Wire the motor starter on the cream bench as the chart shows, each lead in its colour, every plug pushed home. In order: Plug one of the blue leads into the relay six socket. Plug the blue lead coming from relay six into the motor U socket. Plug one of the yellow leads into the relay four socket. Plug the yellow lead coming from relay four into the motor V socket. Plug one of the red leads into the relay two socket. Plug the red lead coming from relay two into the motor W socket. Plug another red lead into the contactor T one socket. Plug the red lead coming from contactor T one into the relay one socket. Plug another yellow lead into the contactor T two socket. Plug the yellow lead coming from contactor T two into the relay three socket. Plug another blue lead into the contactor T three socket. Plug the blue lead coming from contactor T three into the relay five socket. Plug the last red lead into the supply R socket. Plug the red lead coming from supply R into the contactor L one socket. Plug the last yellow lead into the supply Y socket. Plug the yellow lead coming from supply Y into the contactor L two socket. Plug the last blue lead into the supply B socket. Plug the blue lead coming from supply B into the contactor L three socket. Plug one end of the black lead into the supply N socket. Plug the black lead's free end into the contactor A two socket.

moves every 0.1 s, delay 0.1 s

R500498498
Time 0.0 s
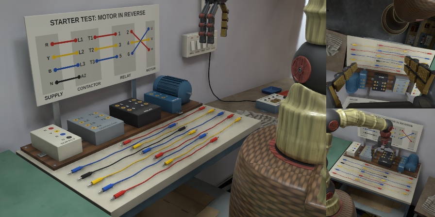C521 R545545535500600500449500414132e577432445

B502495494
B506483480
B510468463
B512456450
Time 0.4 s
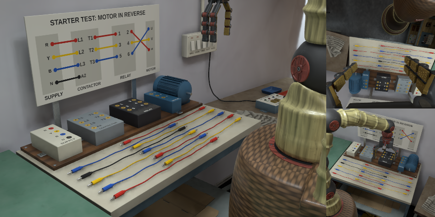C521 R550544540500600501446501416132e578432449

B514451445
R504499501 B513455449
B510466461
B506481478
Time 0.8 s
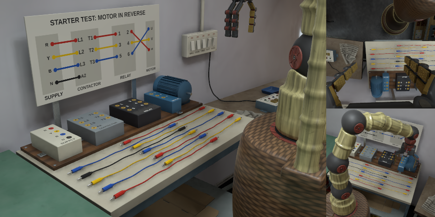C521 R576546568499600499434499425132e588432469

hold
R496497494
hold
hold
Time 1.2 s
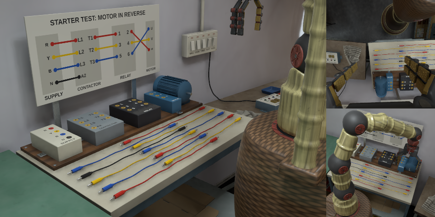C521 R578544567500600500432500426132e591432472

hold
hold
hold
hold
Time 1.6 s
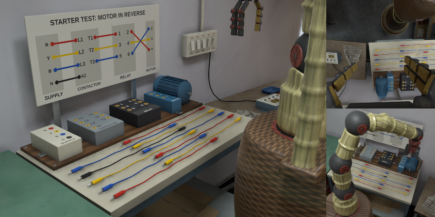C521 R579545569500600499432499426132e591432474

hold
hold
R487507491500496500460
R472515481500491501460
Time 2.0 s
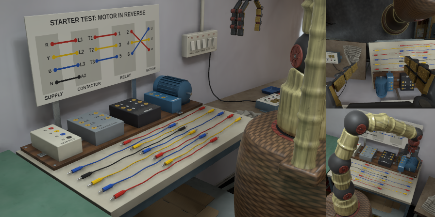C521 R579545569500600500433500426132e591432474

R461520473500485501460
R457522470500481502500
R456524470500478503460
R456524471500476503460
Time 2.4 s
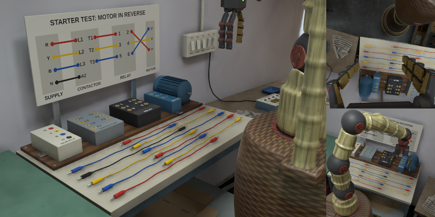C521 R562555558499600500451499413119e588432471

R457524472499475503460
R457524472499475503460
R456524473499475503460
R455523473500475503460
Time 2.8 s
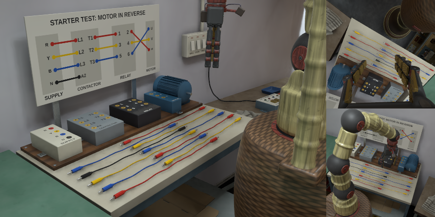C521 R543566547497600498486498401083e584434472

R456524473500475503460
R457525472500475503461
R456525473499476503500
R457526474499476503500
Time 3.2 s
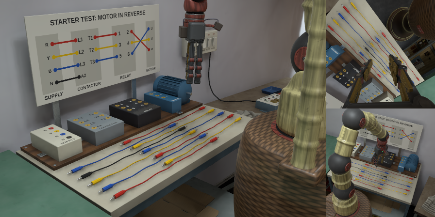C521 R524576536496600497522498402046e576436475

R457527475500477502500
R457529474500478502500
R458532474500480502500
R460534476500482503500
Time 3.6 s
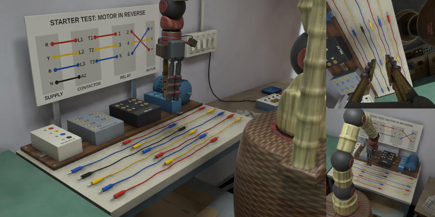C521 R505589525496600495552498415030e563442480

R465539478500483502500
R471543482500485502500
R482545489500489502500
R493541496500492502500
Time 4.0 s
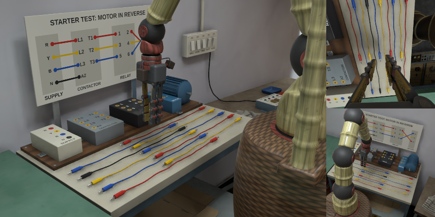C521 R491607517496600495570499429030e546451484

R501534500
R502526501
R502520500
R501514500
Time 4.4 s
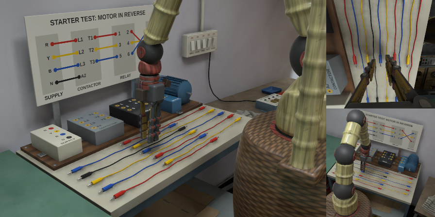C521 R490621517496600494574499433030e538461489

R501508500
hold
hold
hold
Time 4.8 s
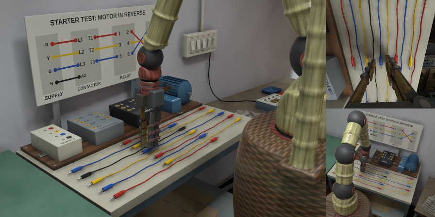C521 R489624517495600494574500433030e535464491

hold
hold
R502497500
R503497500
hold
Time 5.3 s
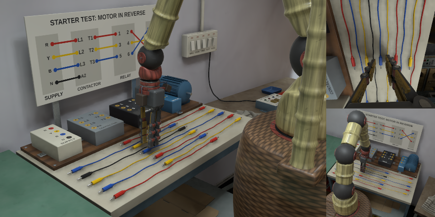C521 R490624517495600495574500432030e536463491

hold
hold
R501499500500500500490
R500501500
R500503500
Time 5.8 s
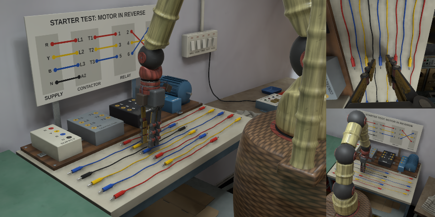C521 R490624517495600495574500432030e536463491

R501504500
R501505500
R501504500
R501504500
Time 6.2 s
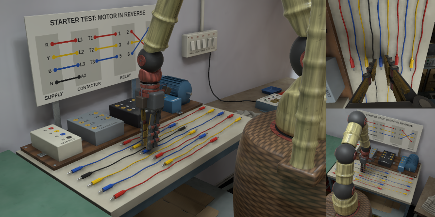C521 R490627517496600494574500433020e534465491

R501504500
R502504500
R501504500
R501504500
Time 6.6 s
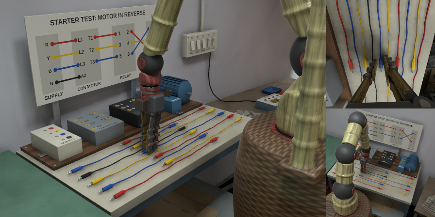C521 R490629517495600495574500432020e533467492

R502504500
R502504500
R501498500
hold
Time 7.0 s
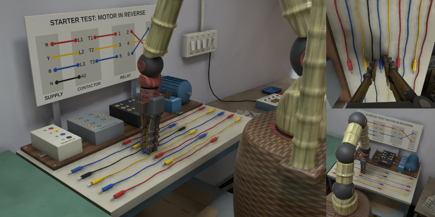C521 R489630517496600495574500432020e532468493

hold
R502499500
hold
hold
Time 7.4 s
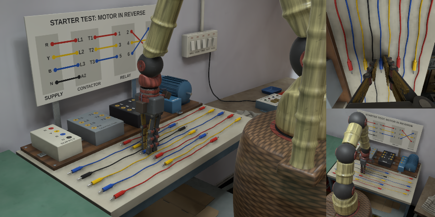C521 R489630517495600495574500432020e532468493

R502499500500500500480
hold
hold
hold
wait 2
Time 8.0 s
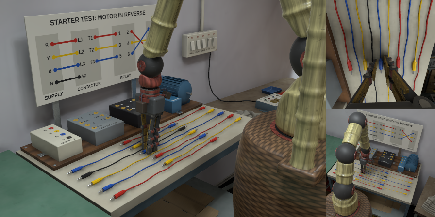C521 R490630517496600494574499432017e532468493

R501498500
hold
hold
hold
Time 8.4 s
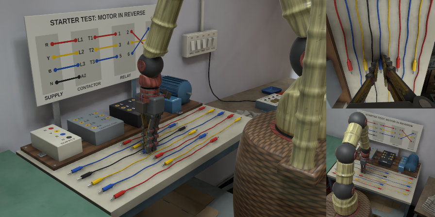C521 R490630517496600495574500432011e532468493

R501484500
R501469501501499499500
R501455506501494493500
R502452512502488486500
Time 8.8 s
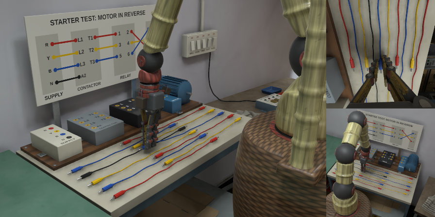C521 R489625517496600495574500433011e535464490

R502459524505483480500
R504470532508480478500
R505479534511477479500
R505484531514474482500
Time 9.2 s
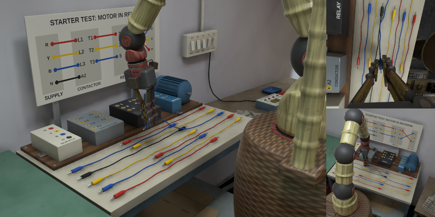C521 R491608525520598503585484450011e534460487

R507487528518474484500
R507488527521475486500
R507490527524475489500
R507492527526476493500
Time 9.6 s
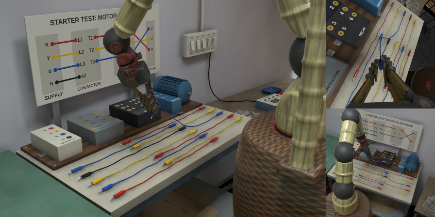C521 R493603538536586535593470478011e529462483

R508493528527477497500
R509493529528478500500
R508494531528479504500
R507494532528480508500
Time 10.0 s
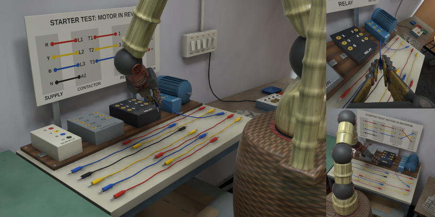C521 R496600550524563574595468497011e529465478

R505495536526482512500
R501496539525484515500
R493497541521483517500
R486499540517480517500
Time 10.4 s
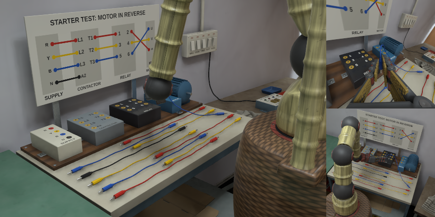C521 R498598565495532595598481511011e530476484

R482501535512479515500
R482503529508481512500
R485506522504487507500
R489510516502494503500
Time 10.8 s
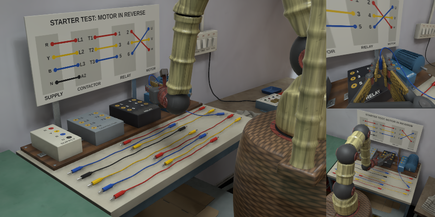C521 R490599581465510593594497535011e534490499

R494512508
R499512502500499500500
R502507500
hold
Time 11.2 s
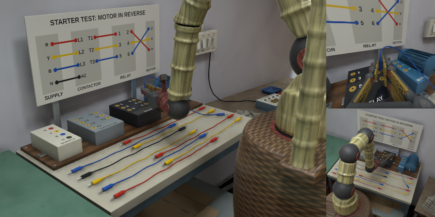C521 R487604585460507591592499540011e534497504

hold
hold
R501500499
R502502499
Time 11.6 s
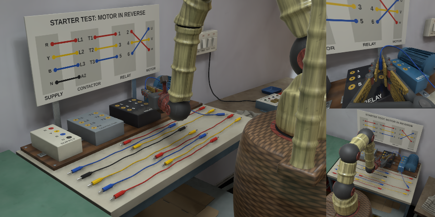C521 R487605586460507591591499541011e534498505

R502505499
R502506500
R502507500
R502506500
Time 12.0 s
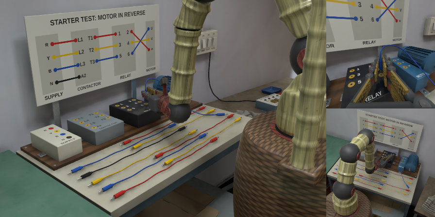C521 R487607585460507591591499541011e533500505

R501505499
R501504500
hold
hold
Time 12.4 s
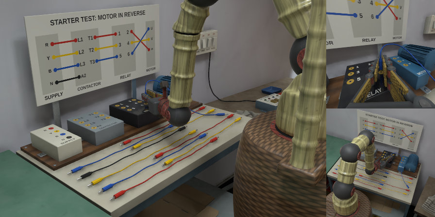C521 R487610585460507591591499540011e532503506

hold
R502503499
R502505499
R502507499
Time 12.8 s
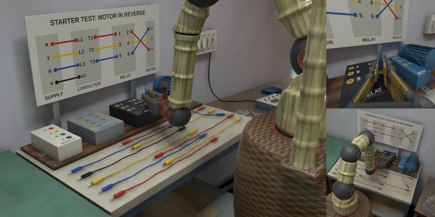C521 R487610585460507591591499541011e532503506

R502506498498500500500
R503506498
R503508497497500499500
R503510497
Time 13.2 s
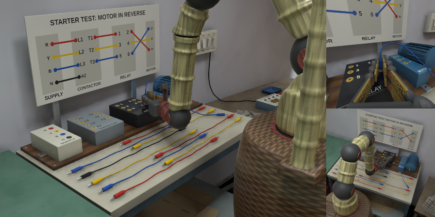C521 R487611585460506591591500540011e532505507

R504511497497500498500
R504510496
R505511496496500498500
R505512496
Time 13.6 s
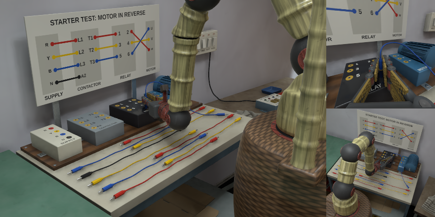C521 R487613585460507591592500540011e531506507

hold
hold
R503505497497500499500
R502499499498500499510
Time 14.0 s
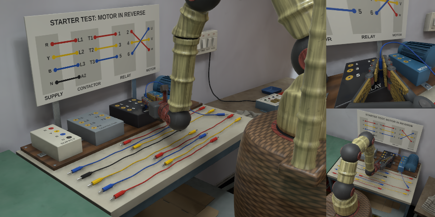C521 R487613585460507591592500540011e531506507

R501498499499500499508
R502498499499500500500
hold
hold
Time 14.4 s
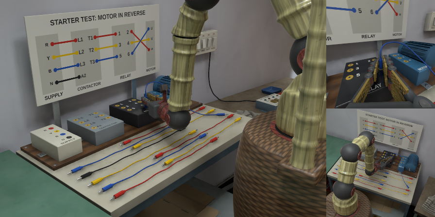C521 R487613585460508591592500540017e531505507

hold
hold
hold
R506495489
R511490477500501501500
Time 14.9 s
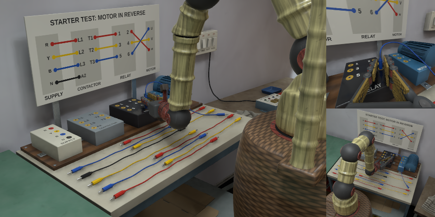C521 R487613585460508591592500540019e532504507

R516481466498506504500
R518474463496512509500
R521471468494519517500
R525472478492525524500
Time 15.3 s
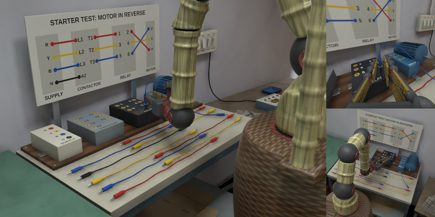C521 R493606573467509594594507533019e530496497

R531479492490527529500
R537488502490526532500
R539494509491527534500
R537497510492528534500
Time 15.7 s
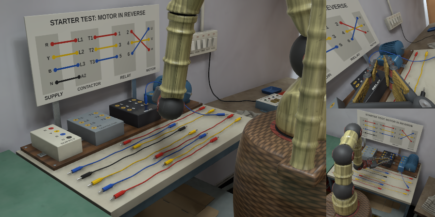C521 R505598567497515599589546496019e531486486

R531498509493530533500
R528499508494532532500
R526500508495534532500
R525500508497535532500
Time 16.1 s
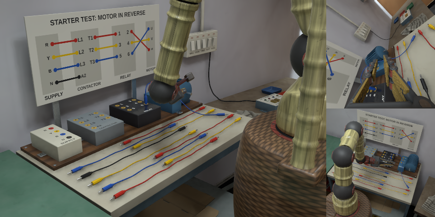C521 R519598571527530592548578460019e535480486

R523501508498535531500
R522501509499535530500
R521501509501536529500
R520501509502537528500
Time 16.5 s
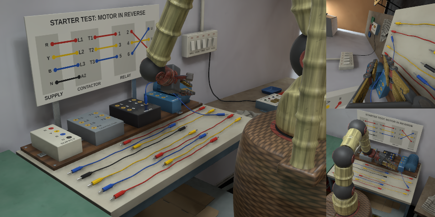C521 R528599574550550571487585449019e540476491

R519501509502538527500
R518500510503538526500
R518500510504539525500
R518500510505539523500
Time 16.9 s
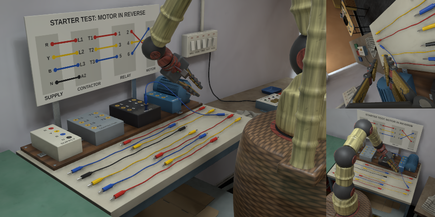C521 R536600578558570543433570476019e546473498

R517500510506540521500
R517501511506540520500
R517502511506541518500
R518501512506541518500
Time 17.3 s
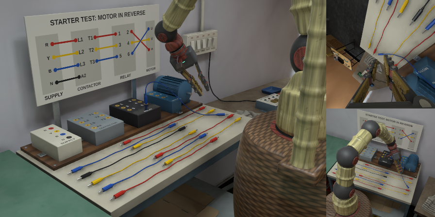C521 R543601583550585517415545528019e554472507

R519501513507541517500
R521502513508540517500
R524505513508540517500
R525508513508539517500
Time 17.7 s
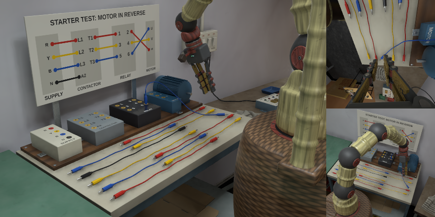C521 R551602589532595500440520577019e564472513

R524514512508535515500
R521520510507529513500
R512525505504517508500
R504526501502506503500
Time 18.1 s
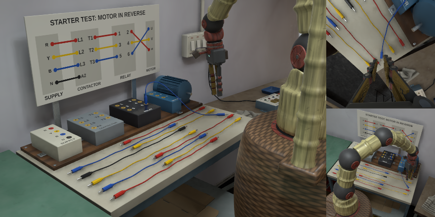C521 R561608595510600500485502599019e575472516

R499522499
R499516498
R500508497
hold
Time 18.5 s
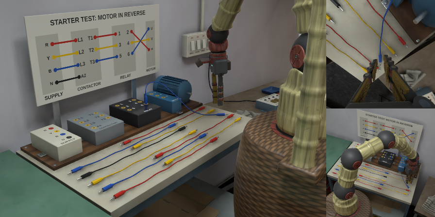C521 R562619595507600500490500600019e576477520

hold
hold
R500498499
hold
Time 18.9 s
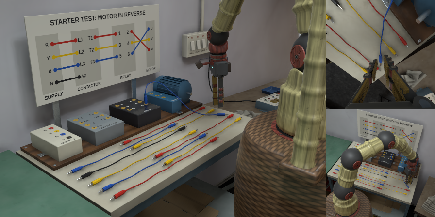C521 R562619595507600501490500599019e576478520

R499498499
R499498498
hold
hold
hold
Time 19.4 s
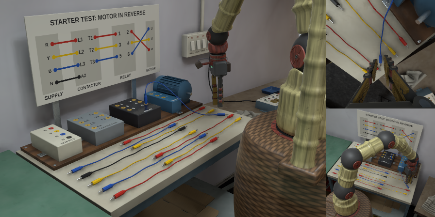C521 R561619595507600501490500599019e576478520

R500503498500501500500
R501509498
R502513498500502500500
R502512499
R501512499
